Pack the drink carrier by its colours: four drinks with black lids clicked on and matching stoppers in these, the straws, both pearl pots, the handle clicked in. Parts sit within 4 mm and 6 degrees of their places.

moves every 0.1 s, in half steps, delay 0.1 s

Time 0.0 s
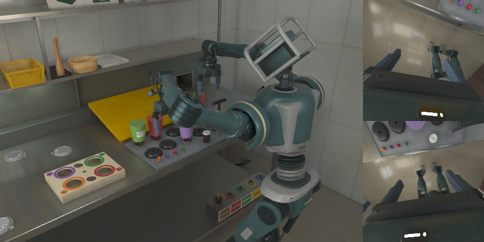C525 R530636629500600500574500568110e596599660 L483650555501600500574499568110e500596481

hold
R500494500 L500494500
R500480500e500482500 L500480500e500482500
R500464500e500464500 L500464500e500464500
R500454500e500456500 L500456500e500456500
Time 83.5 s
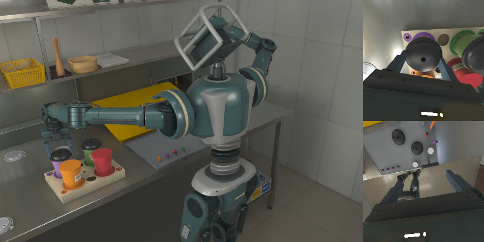C525 R538616680500600500577500564110e602593662 L358688574499600500592501539079e406615519

L500538500498500498500
hold
hold
L500530500
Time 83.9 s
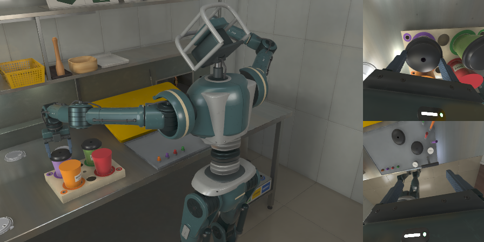C525 R538616680500600500577500564110e602593662 L358689574499600500592501539080e406616519

L500522500
L500510500
L500500500
L500492500
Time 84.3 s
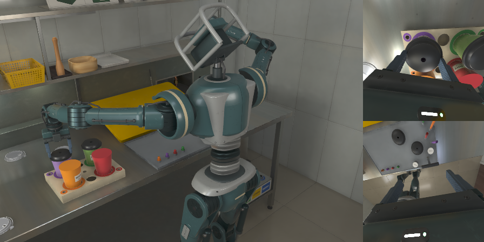C525 R537616680500600500577500564110e602593662 L358689574500600499592501539080e406616519

L500486500
hold
hold
hold
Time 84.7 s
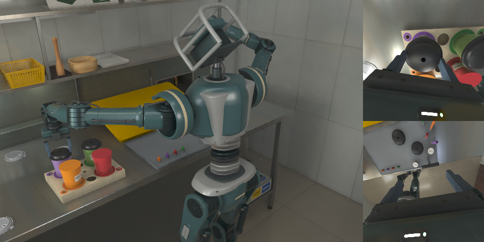C525 R537616680500600500577500564110e602593662 L358687574500600499592500539079e406615518

hold
L500500500
L502504502
L502506502e502494502
L502504500500500500512
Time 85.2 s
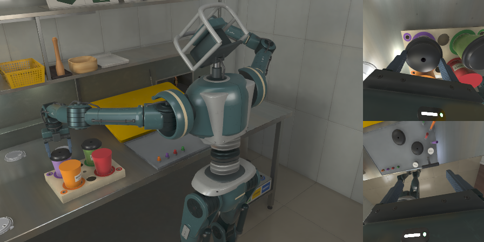C525 R537616680500600500577500564110e602593662 L358688574500600499592500539079e406615519

L502502500
hold
hold
hold
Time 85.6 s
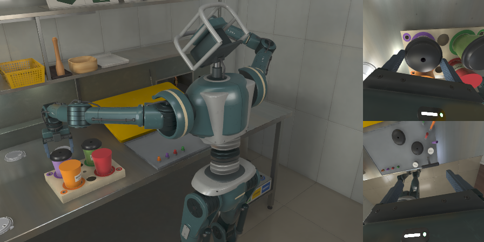C525 R537616680500600500577500564110e602593662 L358689574500600499592500539091e406615519

L500494498
L500482500
L502468502
L508458507
L523462520
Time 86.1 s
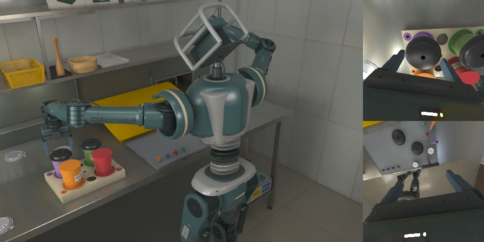C525 R537616680500600500577500564110e602593662 L358685574500600499592500539091e406613518

L538474533500500500506
L553488548
L562500557e501490520
L558508552500498498500e500492524
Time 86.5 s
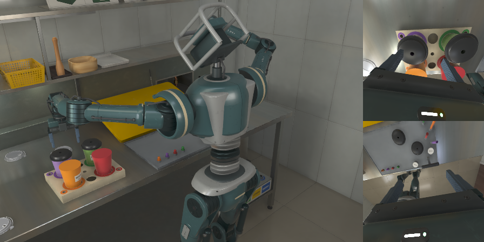C525 R537616680500600500577500564110e602593662 L366679581499600499592501539097e407611519

L547510544e500496522
L532510528
L519506515
L509502509
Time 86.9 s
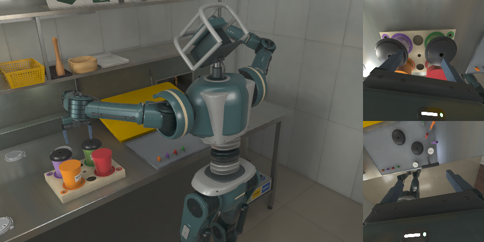C525 R537616680500600500577500564110e602593662 L377680591500600499592500540097e407609523

hold
hold
hold
B500499500
B500495500
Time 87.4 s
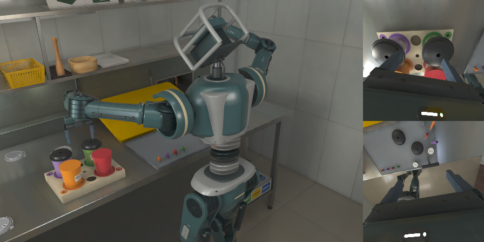C525 R537616680500600500577500564110e602593662 L378681592500600499592500540097e407610524

B500490499
B500485499
B500481499
B500477499
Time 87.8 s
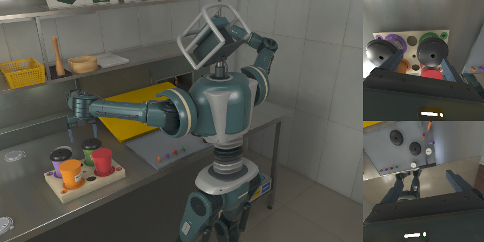C525 R541616684500600500577500564110e606593664 L382681595500600500592500539097e410610527

B500473499
B499470499
B499468499
B500466498
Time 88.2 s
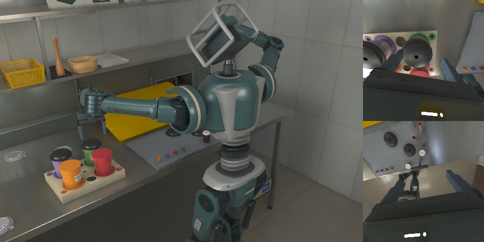C525 R551616691500600500577500564110e615593671 L392681604500600499592500539097e418610534

B500465498
B500464498
B500464499
B499465499
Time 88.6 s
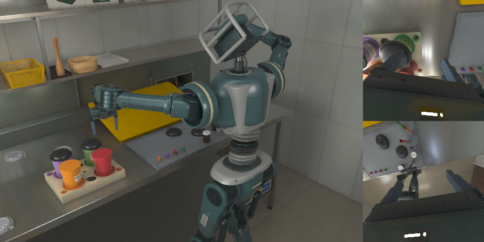C525 R564616701500600500577500563110e628593681 L404681615500600499592500539097e431610545

B499466498
B500468498
B500472499
B500475499
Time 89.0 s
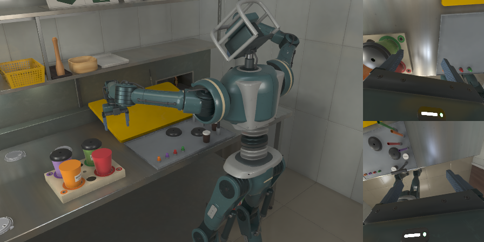C525 R577616711500600500578500563110e640593690 L416680625500600499592500538097e442610555

L498502498 B500479499
B500483499
B499487499
B500492500
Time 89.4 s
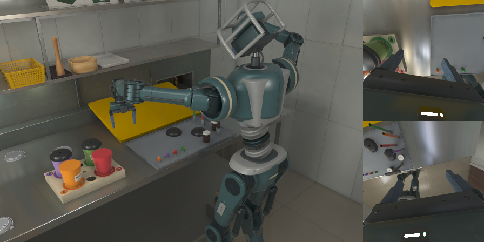C525 R584616716500600500578500563110e648593696 L423681631500600499593500538097e450610561

hold
hold
hold
hold
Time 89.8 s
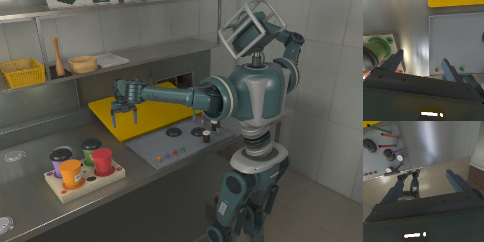C525 R585616717500600500578500563110e650593697 L424681631500600499593500538097e451610563

hold
hold
hold
L506500504
L515502513
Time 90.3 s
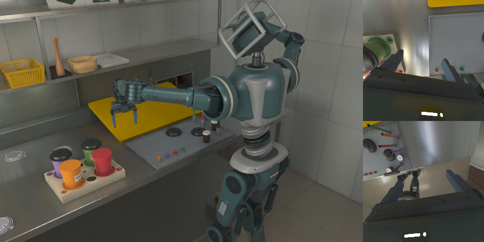C525 R585616717500600500578500563110e650593697 L424681631500600499593500538097e451610562

L528506526
L540512535
L553518548
L564524557
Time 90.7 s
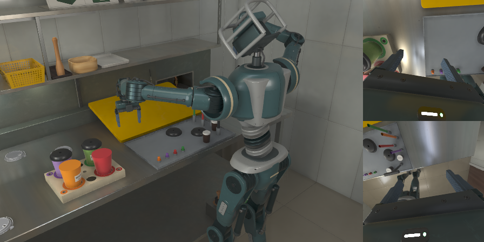C525 R585616717500600500578500563110e650593697 L430682636500600500593500538097e452610566

L570526563e508504555
L571528565e512504559
L573530566e515508563
L573532566e519512566
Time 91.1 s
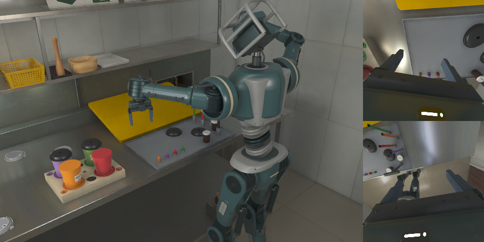C525 R585616717500600500578500563110e650592697 L445688650500600500593500538097e453611578

L572532563e523512568
L572532563
L571532565
L571530565
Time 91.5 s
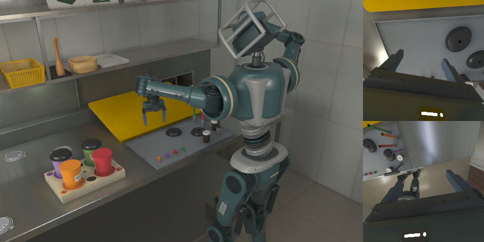C525 R585616717500600500578500563110e650592697 L461695664500600499593500538097e458614593

L570530563
L568530561e546520561
L554524550
L543518539
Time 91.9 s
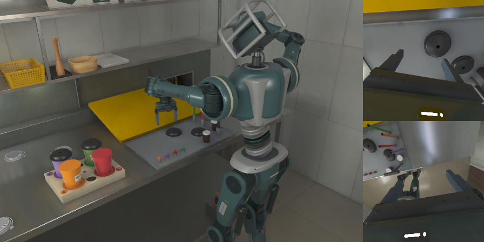C525 R585616717500600500578500563110e650593697 L477702678501600500593500538097e468620608

L528512526
L517506515
L508502507
hold
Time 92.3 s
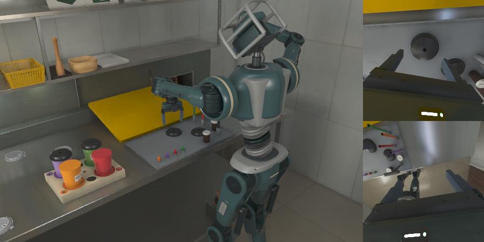C525 R585616717500600500578500563110e650593697 L484705685501600500593499538097e474623614

hold
L500500500
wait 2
L500508500
L500518500
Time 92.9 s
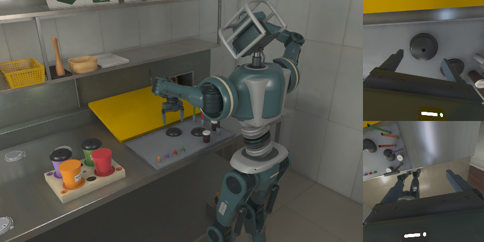C525 R585616717500600500578500563110e650593697 L484705685501600500593499538097e474623615

L500534500500500502500
L500548500
L500550500
L500542500500500500496
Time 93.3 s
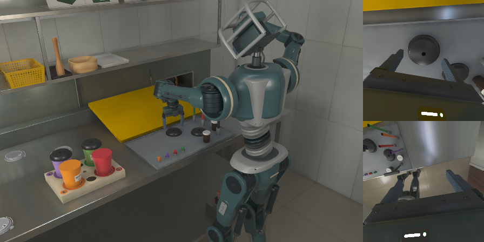C525 R585616717500600500578500563110e650593697 L485713685500600500593500538097e475628615

L500528502e511514509
L500518502500500500496
L500508500500500500496
hold
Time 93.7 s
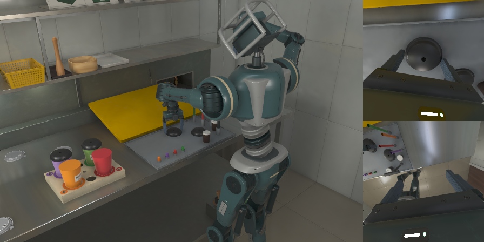C525 R585616717500600500578500563110e650593697 L485719685500600500593500538089e478632617

L498500500500500500496
hold
L500500500500500500496
hold
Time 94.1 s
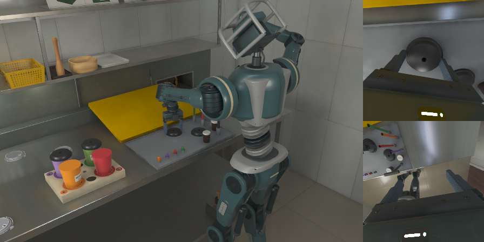C525 R585616717500600500578500563110e650593697 L484719685500600500593500538082e478632617

L500500500500500500496
hold
L500500500500500500496
L500498500500500500505
L500490500
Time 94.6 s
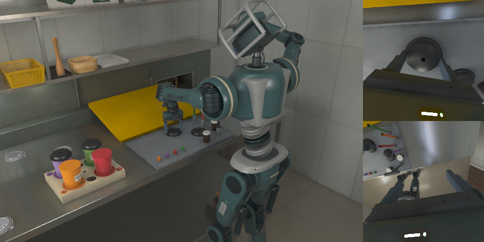C525 R585616717500600500578500563110e650593697 L484719685500600500593500538080e478632617

L500480498
L495468492
L485458481
L473452460
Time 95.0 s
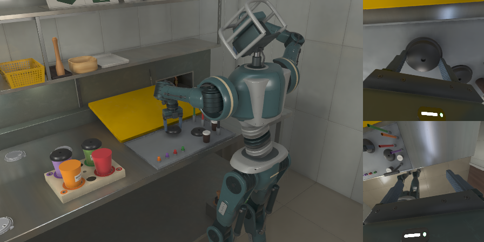C525 R585616717500600500578500563110e650593697 L484714684500600500593500538080e476629615

L460450443e446450442
L449452430
L443458424
L442462420
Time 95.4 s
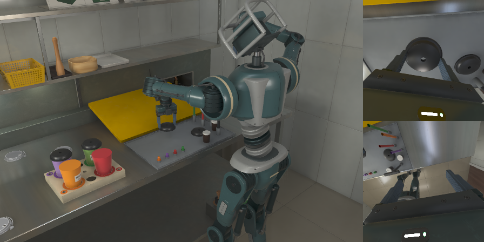C525 R585616717500600500578500563110e650592697 L474703670500600500593500538080e465619604

L442464420e460466415
L442468420498498500500
L442472418
L440474417
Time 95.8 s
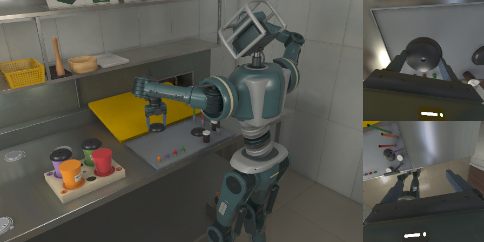C525 R585616717500600500578500563110e650593697 L461696653500600500592500539080e455613585

L440474417
L440474419500500500500e490486415
L440476419e496488419
L440478417e500496420
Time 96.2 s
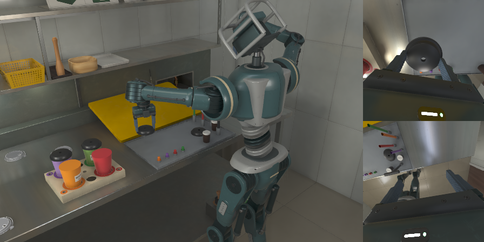C525 R585616717500600500578500563110e650593697 L447690634500600500592500539080e451610565

L440478417e504502422
L440478417e507504428
L438480417e511504431
L438482417e512506439
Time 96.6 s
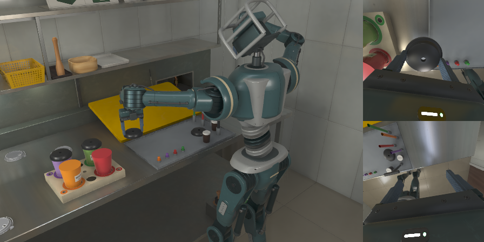C525 R585616717500600500578500563110e650593697 L433685616500600500592500539080e452610547

L438482417e514508443
L438482415e516506447
L438482415e515510453
L440484419500498500500e515510461
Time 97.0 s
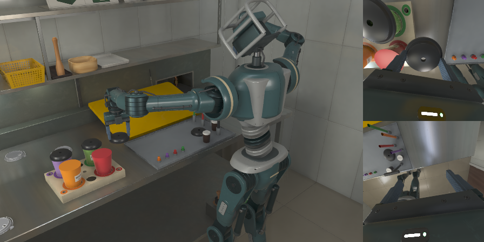C525 R585616717500600500578500563110e650593697 L419680597500600499592500539080e456612534

L443488424
L451490434
L462492447
L474496466
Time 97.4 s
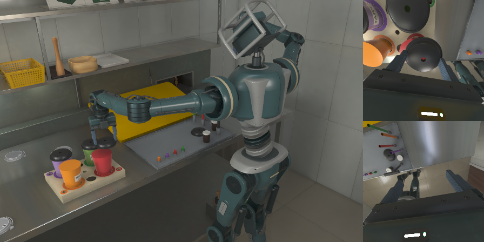C525 R585616717500600500578500563110e650593697 L407677581500600499592500540080e458614526

L485500481
L493500491
hold
hold
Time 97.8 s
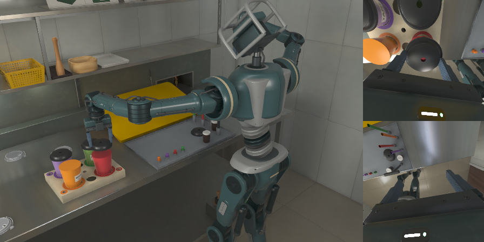C525 R585616717500600500578500563110e650593697 L404677577500600499592500540080e459614525

hold
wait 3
L500510498
L498520498
L496530496500500502500
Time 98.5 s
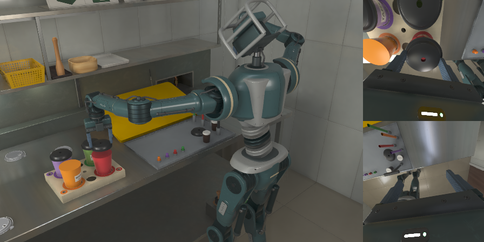C525 R585616717500600500578500563110e650593697 L404679577500600499592500540080e459614525

L496536496
L498532496
L498524498
L498520500
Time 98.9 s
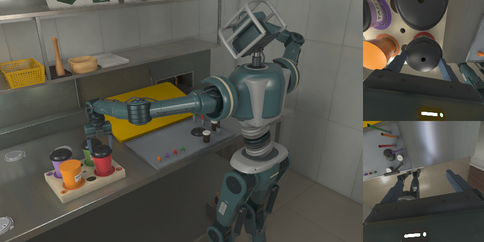C525 R585616717500600500578500563110e650593697 L404686576499600499592501539080e459615526

L500520500
L500520500
L500526498498500500500
L500532498
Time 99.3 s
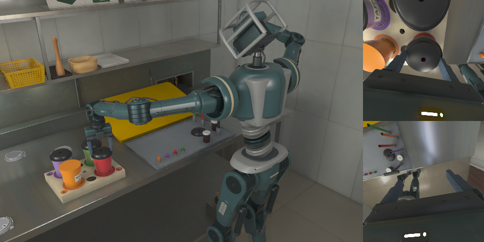C525 R585616717500600500578500563110e650593697 L404688576499600499592502539081e458616526

L498534498
L498536498
L498534498
L498530498
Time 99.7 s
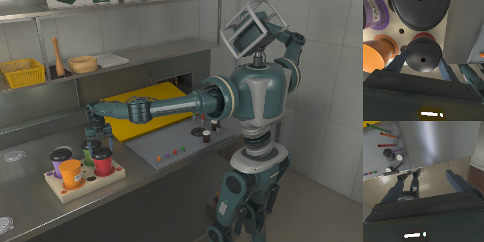C525 R586616717500600500578500563110e650593697 L404688576499600499592501539080e458616527

L498522498
L498510498
L498500500
L498492500
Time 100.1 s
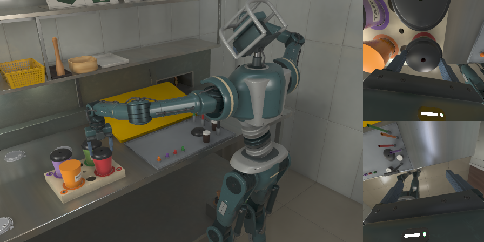C525 R585616717500600500578500563110e650593697 L404688576500600499592501539080e458616527

L500488500
L500486500
hold
hold
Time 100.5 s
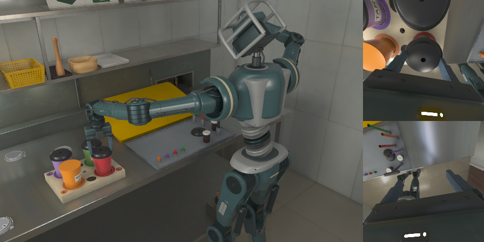C525 R585616717500600500578500563110e650593697 L404687576499600498592501539080e458616526

hold
L502500502
L502504502
L502506500
L502506500500500500511
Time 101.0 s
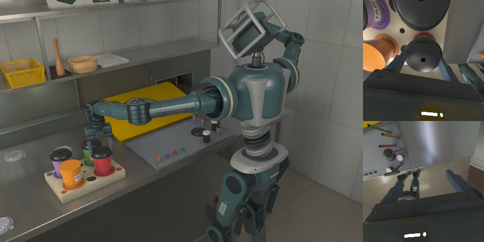C525 R585616717500600500578500563110e650593697 L404688576499600498592501539080e458616526

hold
L502502500
hold
hold
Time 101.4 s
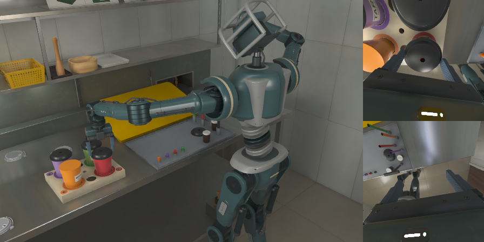C525 R585616717500600500578500563110e650593697 L404688576499600498592501539091e458616526

L500494500
L502482500
L504472502
L508470505
L521474520
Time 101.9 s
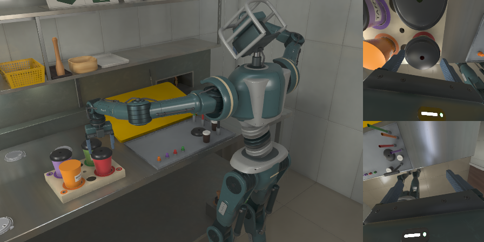C525 R585616717500600500578500563110e650593697 L405685577499600498592501539091e459616526

L538480535500502500506e502490500
L556490552500504500500
L571496565500506500500
L579502570
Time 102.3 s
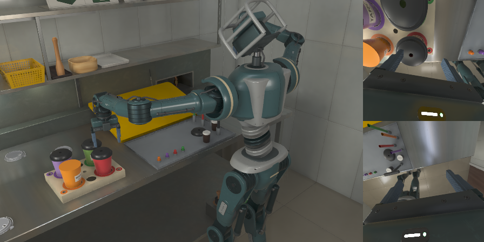C525 R585616717500600500578500563110e650592697 L412680584499600499592502538097e459614525

L579506572500504498500
L579510574500506498500
L581512574500506500500e485484541
L579514572502504500500e484482549
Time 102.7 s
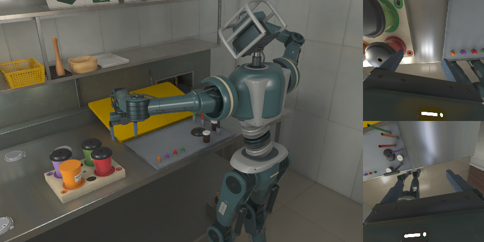C525 R585616717500600500578500563110e650592697 L430681600499600498594501534097e457613531

L579514572502504498500e484488559
L579516572500506498500e485488565
L579516572500506500500
L579516572500506500500
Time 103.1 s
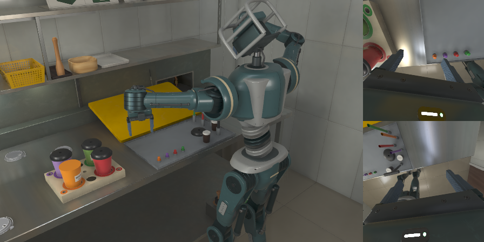C525 R585616717500600500578500563110e650593697 L448685616499600499595501531097e453610544

L579518572
L577518572502504498500
L577520572502506498500e505498595
L577520574500506500500
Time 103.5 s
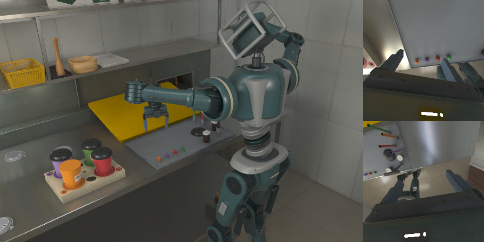C525 R585616717500600500578500563110e649593697 L466689632499600499596501527097e451609562

L579520572500504500500
L577520572502504500500
L577520574502506500500e531512595
L577522572500506500500e537510591
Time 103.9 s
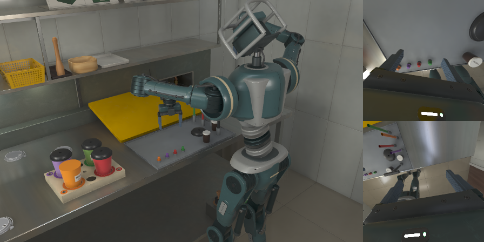C525 R585616717500600500578500563110e650593697 L483693648499600499597501524097e455611584

L579522572500506498500e544516587
L579522572
L577522572502504500500
L575522570502506500500
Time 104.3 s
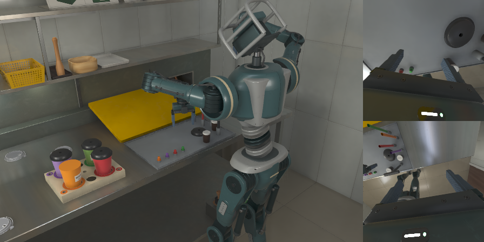C525 R585616717500600500578500563110e650593697 L501698664500600499598500520097e465614604

L573520568502506500500e567524571
L560518557e562518559
L549514546500502500500
L532510530
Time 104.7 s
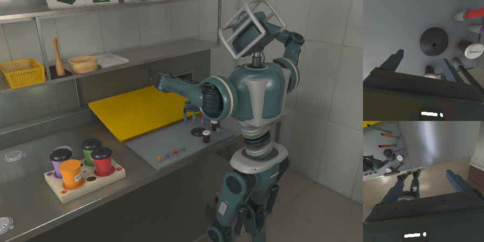C525 R585616717500600500578500563110e650593697 L517703679500600499599501516097e479620619

L519506517502502500500
L507504509
hold
hold
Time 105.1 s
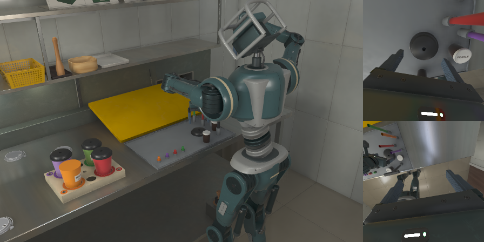C525 R585616717500600500578500563110e649593697 L522705683500600500599500515097e485622623

hold
hold
L500508500
L500518502
L500534502
